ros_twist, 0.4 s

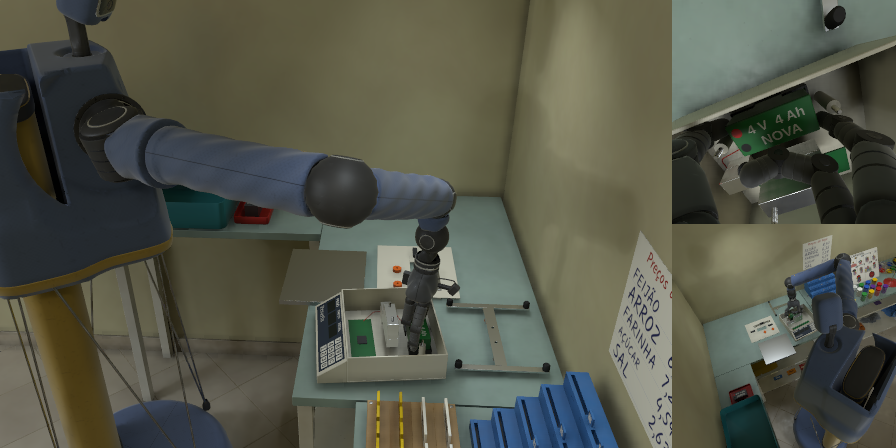R 641 -538 55, -11 2 -99, -76 -65 7, 65, tips 0 -76 171, 15 48 182, -15 -26 119. Base. Camera -78 -1553 1048, 39 78 -49, 89 -45 -1

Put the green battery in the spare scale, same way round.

twist: {linear: {x: 0.001, y: 0.000, z: -0.001}, angular: {x: 0.00, y: 0.00, z: 0.00}}
gripper: {position: 0.083}
thumb: {thumb_x: 0.000, thumb_y: -0.029, thumb_z: 0.004}
index: {index_x: 0.000, index_y: 0.019, index_z: -0.005}
middle: {middle_x: 0.000, middle_y: 0.000, middle_z: 0.000}
cmd_vel: {linear: {x: 0.000, y: 0.000}, angular: {z: 0.000}}
